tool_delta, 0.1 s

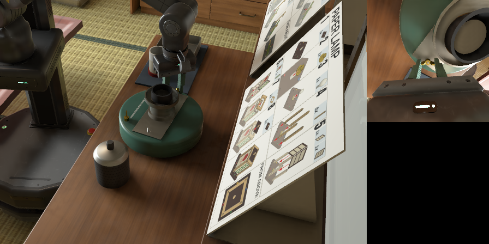R 9 765 968, 0 100 1, -92 0 -39, 33. Camera 849, 3 68 74, 100 -5 0

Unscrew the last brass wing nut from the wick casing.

R500500501500500499515
